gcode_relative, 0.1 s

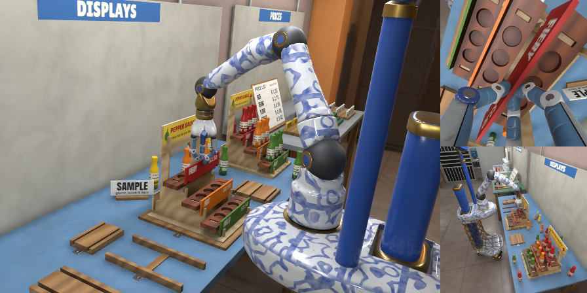R 500 -160 215, -2 0 -100, 100 0 -2, 0, tips 0 -12 146, 4 4 145, -6 4 145. Base. Camera -145 1007 715, 42 -85 -32, -88 -47 9

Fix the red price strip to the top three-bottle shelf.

G91 G1 X4.6 Y0.4 Z-2.3 A0.0 B0.0 C0.0 S29.4
